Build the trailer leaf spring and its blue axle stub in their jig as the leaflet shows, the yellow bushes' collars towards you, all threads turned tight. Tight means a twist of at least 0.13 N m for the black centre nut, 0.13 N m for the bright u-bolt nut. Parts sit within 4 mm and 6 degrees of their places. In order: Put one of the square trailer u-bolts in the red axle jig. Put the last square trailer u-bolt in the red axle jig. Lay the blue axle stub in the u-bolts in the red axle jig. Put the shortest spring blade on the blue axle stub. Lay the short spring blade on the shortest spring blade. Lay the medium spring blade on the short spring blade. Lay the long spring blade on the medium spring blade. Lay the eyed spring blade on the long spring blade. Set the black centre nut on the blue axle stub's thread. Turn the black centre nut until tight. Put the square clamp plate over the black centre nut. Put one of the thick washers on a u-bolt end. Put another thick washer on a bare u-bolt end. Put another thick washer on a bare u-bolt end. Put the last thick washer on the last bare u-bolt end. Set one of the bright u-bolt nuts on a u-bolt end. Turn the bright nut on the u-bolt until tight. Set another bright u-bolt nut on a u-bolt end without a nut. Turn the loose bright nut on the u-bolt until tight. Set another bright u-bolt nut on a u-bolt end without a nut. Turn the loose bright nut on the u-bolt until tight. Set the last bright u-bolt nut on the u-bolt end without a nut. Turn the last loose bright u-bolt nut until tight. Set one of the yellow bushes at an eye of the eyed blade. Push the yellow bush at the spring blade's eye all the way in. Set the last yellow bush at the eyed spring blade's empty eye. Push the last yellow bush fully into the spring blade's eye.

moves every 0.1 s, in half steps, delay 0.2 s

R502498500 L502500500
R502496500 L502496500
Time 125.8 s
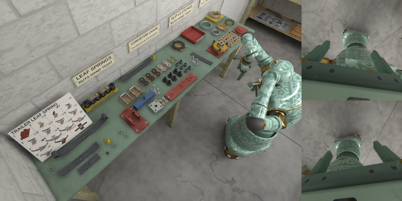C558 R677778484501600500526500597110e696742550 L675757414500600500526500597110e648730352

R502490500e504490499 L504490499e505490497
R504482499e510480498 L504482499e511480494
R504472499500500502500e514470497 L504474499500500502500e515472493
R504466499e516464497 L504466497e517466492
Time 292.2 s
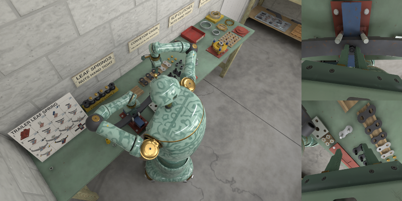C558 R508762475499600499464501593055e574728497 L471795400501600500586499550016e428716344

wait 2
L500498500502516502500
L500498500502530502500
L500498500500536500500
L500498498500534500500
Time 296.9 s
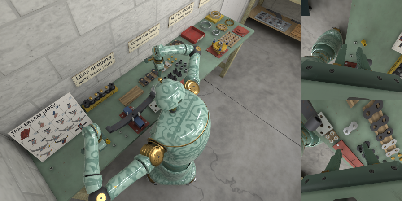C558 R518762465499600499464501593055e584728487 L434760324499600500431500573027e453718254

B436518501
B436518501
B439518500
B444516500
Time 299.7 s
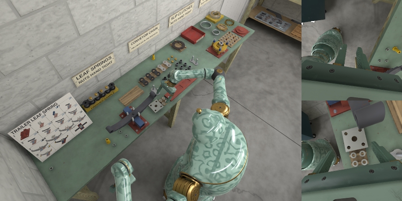C558 R520795435452579461437501578099e618745450 L471760286499600500431500572027e489718216

hold
hold
hold
R492512493e492498502
R485526487
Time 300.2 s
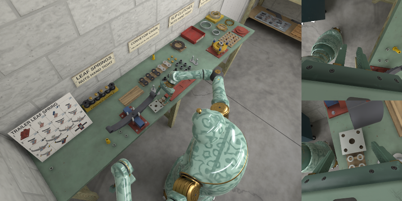C558 R518797435451578460437500578099e617746450 L471760286499600500431499572027e489718216

R473544477
R467558470
R467556470
R475542479
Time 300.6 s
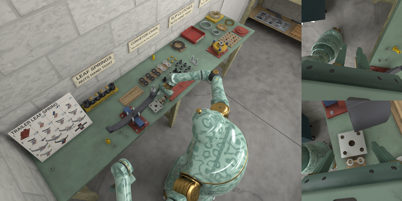C558 R514803432451578460437500578099e611749451 L471760286499600500431500572027e489718216

R483526487
R490518490
hold
hold
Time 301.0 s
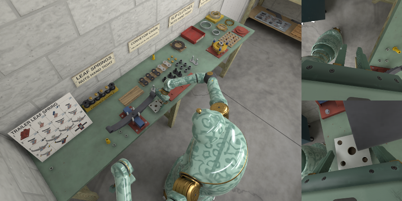C558 R509812428451578460437500578099e606752450 L471760286499600500431500572027e489718216

hold
R500498500500500502460
R500498500500500502460
R502500500500500500460
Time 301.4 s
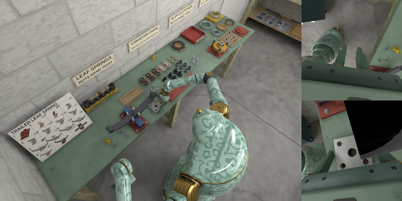C558 R509813428451578461437500578094e606753450 L471760286499600500431500572027e489718216

R502500500500500500490
R502500500500500500490
R502500500500500500490
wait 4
R512494489
R524490477
R537484462
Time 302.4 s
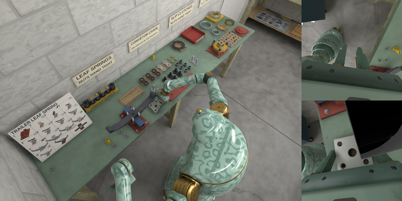C558 R509813428451578461437500578090e607752450 L471760286499600500431500572027e489718216

R543480454
R545470454500504500500
R541456461500510500500
R524430477500520500500
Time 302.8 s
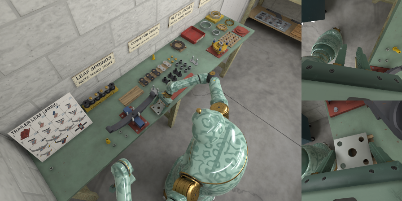C558 R517810420451578461438500578090e615750450 L471760286499600500431500572027e489718216

R507406492500532500500
R498392502500538500500
R493390504498540502500
R482392500498544502500e491468504
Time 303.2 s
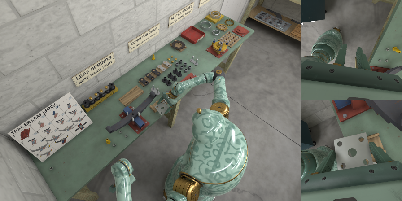C558 R521795416445578470452500588090e622744449 L471760286499600500431500572027e489718216

R469396496500548500500
R445412489500550500500
R424432481500552502500
R409456476500550502500
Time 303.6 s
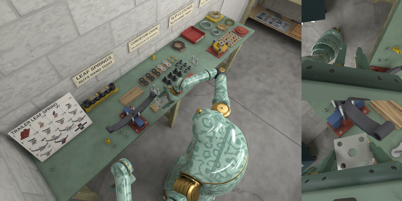C558 R517774415439578489482501598090e613738451 L471760286499600500431500572027e489718216

R404476471498546502500
R402490470498542502500
R402494470500540500500
R402498470500540500500e370468448
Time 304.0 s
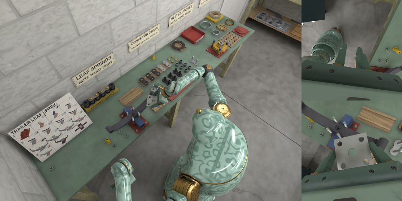C558 R499767410439578509517501599090e585732449 L471760286499600500431500572027e489718216

R404504469500542500500e379472438
R410520472500546502500e384482426
R421540476500548502500e396500424
R445560483500546502500e418512431
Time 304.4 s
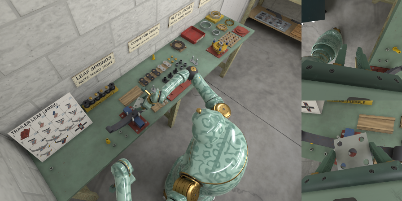C558 R478768404445579527546501589090e559727436 L471760286499600500431500572027e489718216

R470570492500540500500
R489558498500524500500
R500540500500510500500
R504518499
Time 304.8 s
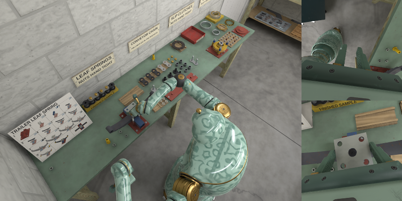C558 R468781401456579543571501571090e546731424 L471760286499600500431500572027e489718216

hold
hold
hold
R500498500
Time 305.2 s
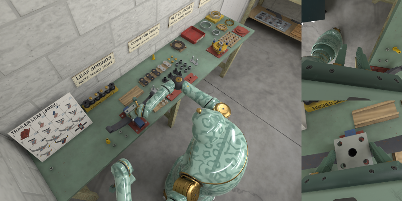C558 R468785401457579544572501569090e545732424 L471760286499600500431500572027e489718216

R500502500
R500504500498500502500
R502506500
R502508500
R502510500
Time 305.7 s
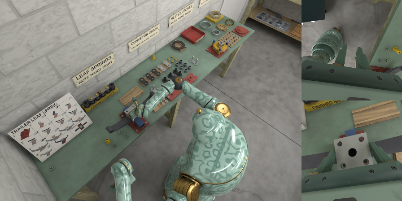C558 R467786401456579543572502569090e545733424 L471760286499600500431500572027e489718216

R500508498
R502508498
R502508500
R502508500
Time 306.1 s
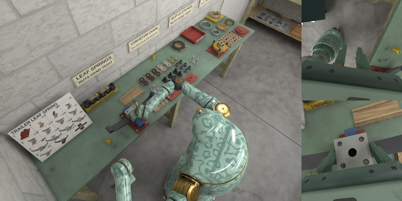C558 R467788401456579543572502569090e545735424 L471760286499600500431500572027e489718216

R502508500
R502508500
R502508500
R502508500
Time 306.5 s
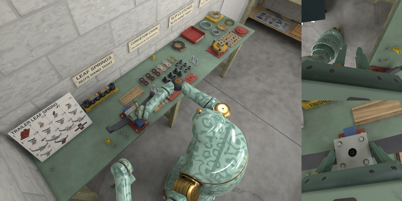C558 R467791401456579543572502569090e545736424 L471760286499600500431500572027e489718216

R502508500
R502506500
R502504500
R502504500
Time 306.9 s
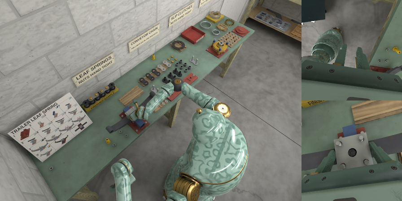C558 R467793401456579543572502569090e545737424 L471760286499600500431500572027e489718216

hold
hold
R500504500498502500510
R500500500
R502484500500500500500
